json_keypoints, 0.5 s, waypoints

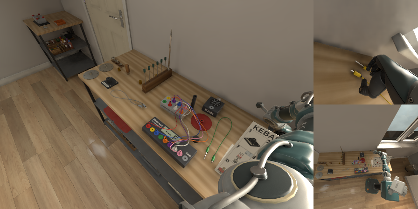R 134 -787 34, -13 3 -99, -30 -95 1, 16, tips 17 25 106, 17 68 108, 6 44 74, -10 40 66, -22 39 59. Base. Camera 118 -47 742, 57 -33 -76, -51 -86 0
{"arm": {"points": [149.7, -790.3, 152.5, 139.4, -770.1, 33.3, 128.7, -804.1, 33.8], "thumb": [17.3, 25.4, 106.0], "index": [17.1, 68.4, 107.5], "middle": [5.7, 43.9, 74.1], "ring": [-9.8, 40.4, 66.5], "little": [-21.6, 39.5, 59.1]}, "base": [0.0, 0.0, 0.000]}

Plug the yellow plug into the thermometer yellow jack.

{"arm": {"points": [157.5, -793.6, 111.1, 146.3, -773.4, -8.0, 137.1, -808.1, -7.6], "thumb": [17.2, 25.2, 106.9], "index": [16.8, 69.0, 108.1], "ring": [-9.9, 40.5, 66.8], "little": [-21.3, 39.5, 58.8]}, "base": [0.1, 0.2, 0.000]}
